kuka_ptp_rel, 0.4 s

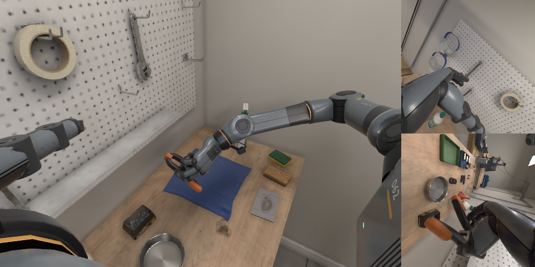R joints 30 73 -44 107 -68 23 62, 577 -131 1161, 84 16 -51, -24 97 -8, 51, tips 17 9 124, 26 78 125, 6 75 125, -14 42 56. L joints 10 86 40 126 -104 70 -59, 486 237 1542, 70 -67 -25, -66 -74 13, 96, tips 17 13 122, 29 -106 124, 6 -107 125, -18 -107 121. Torso joints 840. Camera 272 264 1655, 42 -69 -59, -86 -51 -2

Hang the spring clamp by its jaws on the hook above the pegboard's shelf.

R: PTP_REL {A1 2.74, A2 1.44, A3 3.14, A4 2.51, A5 -3.94, A6 -12.18, A7 2.06}
R: GRIP(35.5)
